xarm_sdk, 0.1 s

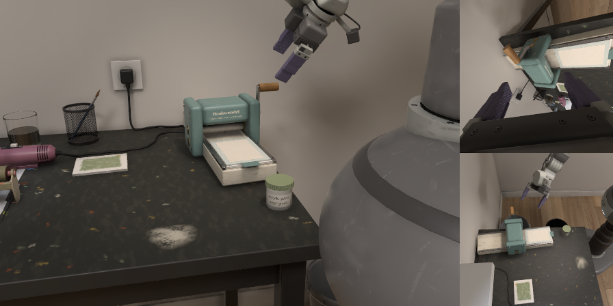R 610 27 235, 50 40 -77, -87 20 -46, 94. Camera -283 313 379, 92 -17 -36, -19 -98 -1
arm.set_servo_cartesian([609.6, 27.0, 234.9, -149.4, 26.3, -88.4])
arm.set_gripper_position(850)

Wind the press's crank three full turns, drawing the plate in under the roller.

arm.set_servo_cartesian([645.2, 3.9, 228.3, -143.3, 25.4, -75.5])
